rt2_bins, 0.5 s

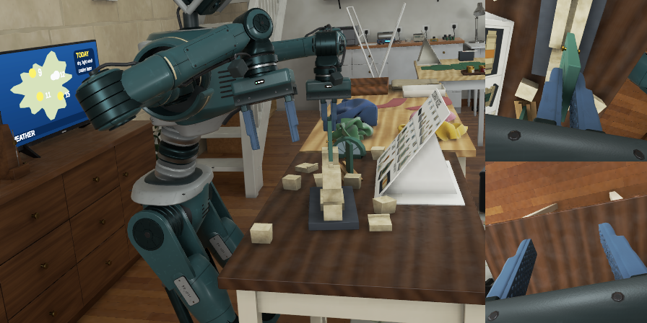R 304 -364 289, 19 -19 -96, -98 -1 -19, 66. L 353 75 219, 0 0 -100, -99 -13 0, 9. Base. Camera 522 -1350 522, -27 93 -26, 96 26 -7

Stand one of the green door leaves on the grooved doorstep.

0 128 128 128 128 128 128 103 127 128 81 128 128 128 255 128 128 128
